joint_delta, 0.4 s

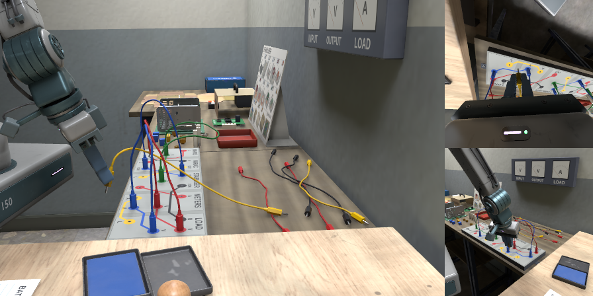R joints 37 10 6 141 49 28 -111, 390 -104 110, 32 24 -92, -59 81 1, 10. Torso joints 535. Base. Camera 695 -800 354, -13 96 -26, 99 14 -1

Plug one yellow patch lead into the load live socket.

R628636546471741578116490 B500500500
